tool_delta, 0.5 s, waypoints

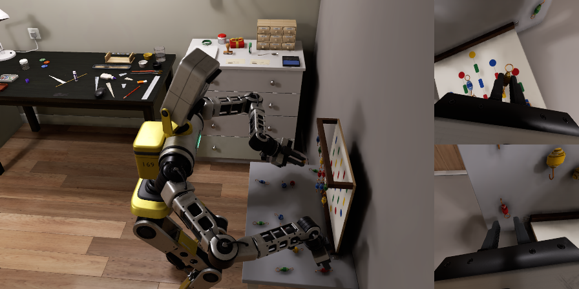R 351 1148 809, 41 91 4, -9 0 100, 30. L 322 1012 1200, 87 48 -5, 33 -51 79, 14. Base. Camera 1205, -2 61 80, 100 3 0

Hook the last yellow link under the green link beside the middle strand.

R500500500 L461496496495482462495 B500500500
